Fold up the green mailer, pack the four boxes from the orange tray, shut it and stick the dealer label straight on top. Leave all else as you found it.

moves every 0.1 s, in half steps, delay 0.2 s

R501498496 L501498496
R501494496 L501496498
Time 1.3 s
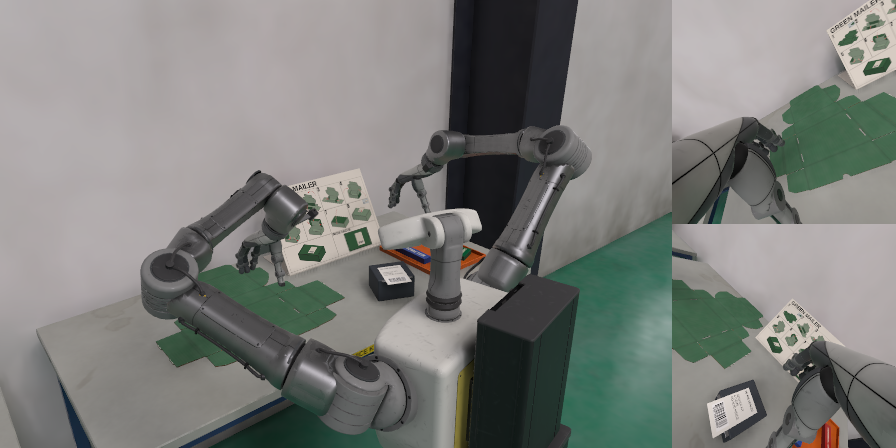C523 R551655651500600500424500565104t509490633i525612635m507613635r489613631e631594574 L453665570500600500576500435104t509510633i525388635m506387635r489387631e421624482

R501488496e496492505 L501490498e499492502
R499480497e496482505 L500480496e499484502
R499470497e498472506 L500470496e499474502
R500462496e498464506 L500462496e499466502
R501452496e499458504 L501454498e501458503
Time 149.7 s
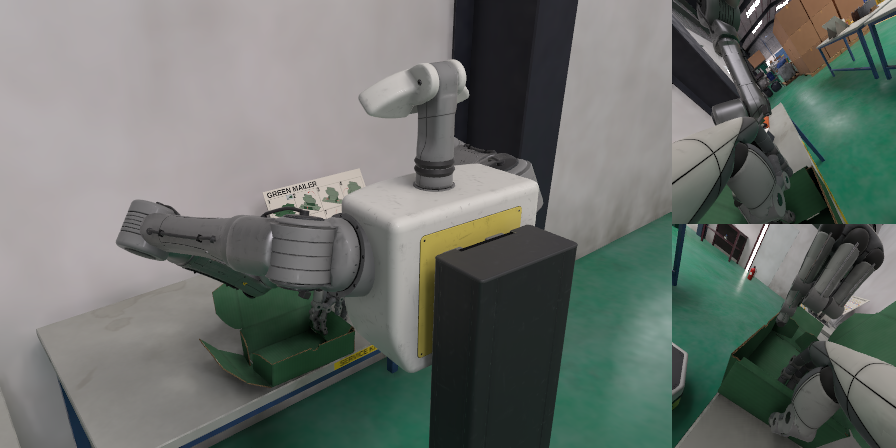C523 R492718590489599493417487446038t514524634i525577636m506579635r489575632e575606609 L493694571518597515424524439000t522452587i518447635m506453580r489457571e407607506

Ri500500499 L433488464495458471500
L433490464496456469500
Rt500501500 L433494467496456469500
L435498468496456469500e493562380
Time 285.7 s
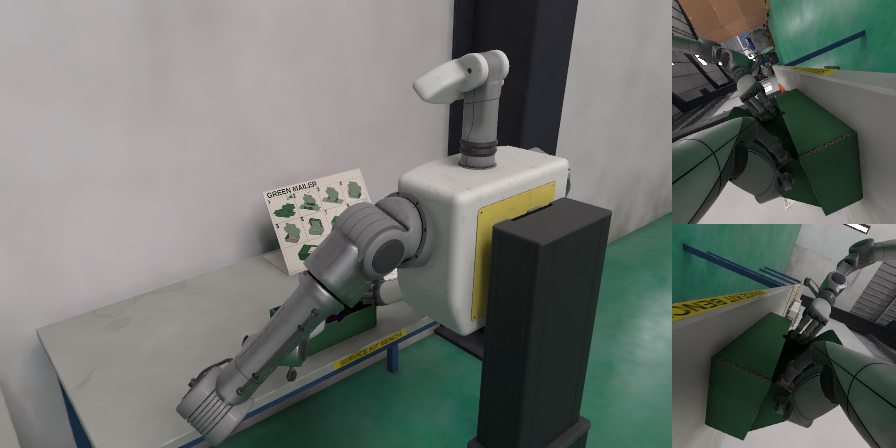C523 R515704611432523569428492432000t517543633i524560634m506559634r489558632e642655613 L470703579454524586412506452000t517457633i525441635m506441633r489443631e445663446

Rt500500499i500502500m500502500r500502500 Li500498500m500498500r500498500
Rt500498499i500504500m500504500r500504500 Lt500502499i500496500m500496500r500496500
Rt499493500i500507501m500507501r500508500 Lt499507500i500492500m500493501r500492500
Rt499491501r500509500 Lt499509500r500491500
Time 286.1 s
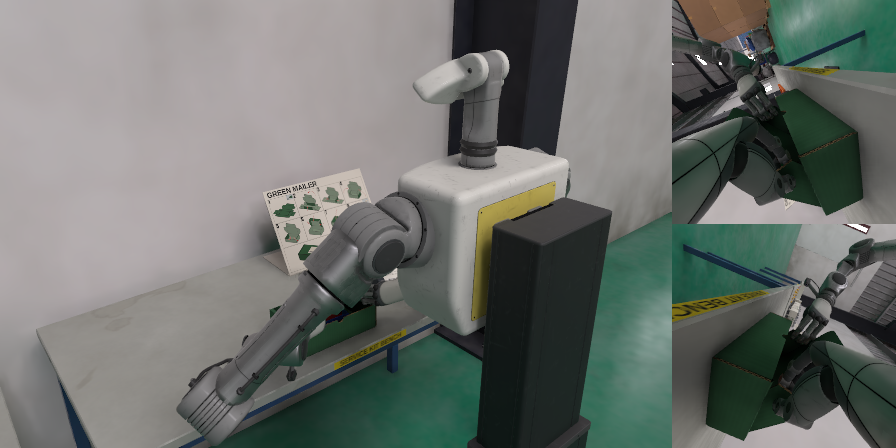C523 R515704611432523569428492431005t517541633i524561634m506562634r489560631e642655613 L470703579454524586412506452005t517460633i525439635m506439633r489441632e445663446

Rt498491501i501505501m500505501r500507500 Lt499508501i500495501m500495502r500492500
R505496494t499494501r500504500 L505498494i500497501m500497501r500495500
R521490473t500498500i501503500m500503500r500503500 L521490473t500502501i500497501m500497501r500496500
R536484452i500503500 L536484452i500497500m500497500
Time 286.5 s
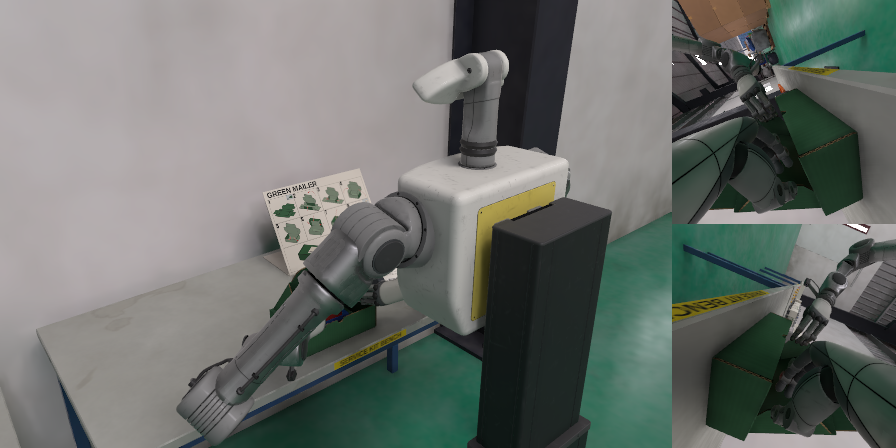C523 R515704611432524569428492431021t515531634i524568635m506568635r489569631e642655613 L470703579454524586412506452021t515469634i525431635m506432635r489431632e445663446

R546480440t500499500i500503500m500503500r500502500 L546478440t500501500r500498500
R542480442502500501500 L541480443m500498500
R524488465r500501500 L524488465
R508496489
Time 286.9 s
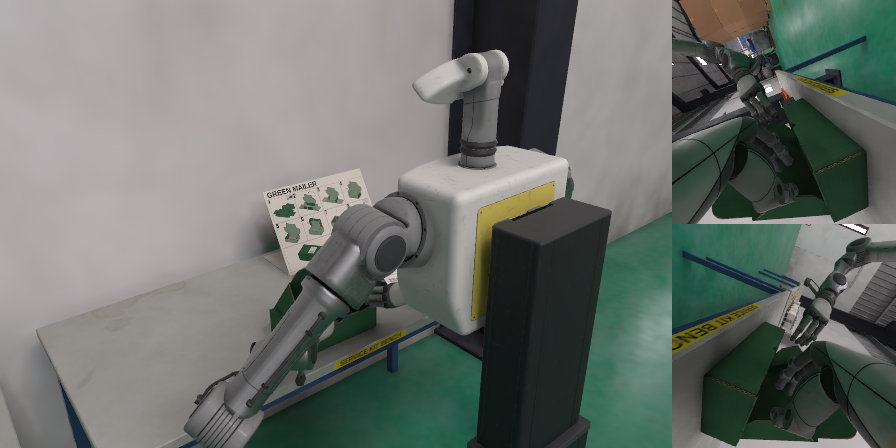C523 R522701602432524569428492431026t515530634i525572635m506572635r489572631e649656608 L477700569454524586412505452026t515471634i525428636m506429635r489428632e450664437

hold
hold
hold
R502498497
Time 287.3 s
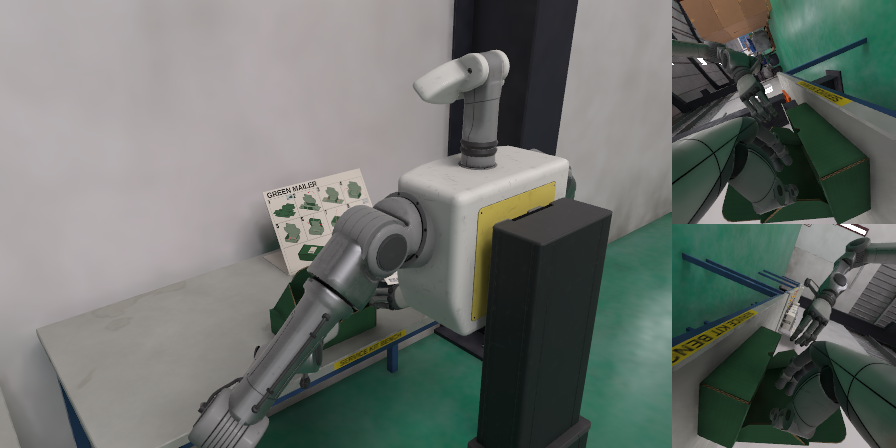C523 R523700600432523569428492431027t515529634i525572635m506572635r489573631e652656606 L479699567454524586412505452027t515471634i525428636m506428635r489428632e453665433

R504498495 L502498497
hold
hold
R501498498
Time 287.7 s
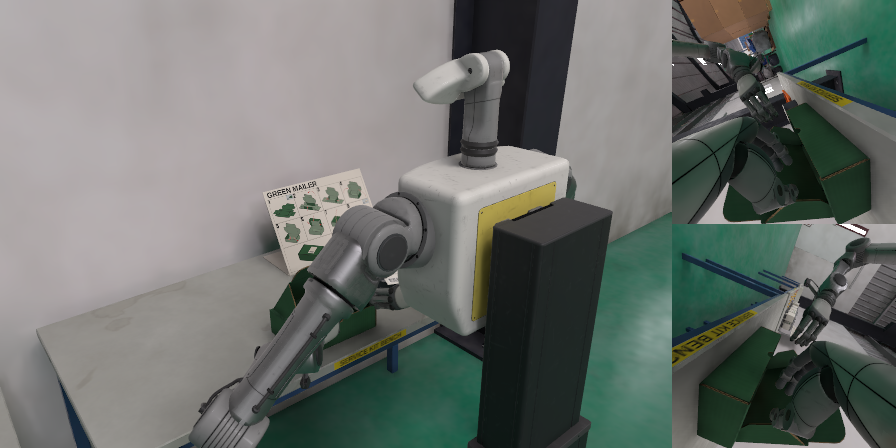C523 R524700599432523569428492431027t515529634i525572635m506572635r489573631e652656606 L479699567454524586412505452027t515471634i525428636m506428635r489428632e453665433

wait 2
R531492521488496483500t500503500i500497500m500497500r500497500 L518478489502510481500t500501500i500498500m500498500r500498500
R560484543474494468500t501506500i500493500m500493500r500493500 L533460480502520464500
R568480557468492460500t501509500i500493500r500495500 L537450478501524456500t500503500i500497500m500497500r500497500e405408536
R556482558466490459500t501504500i500495500m500495500r500495500 L535452481502524454500t500502500i500499500m500499500e419414544
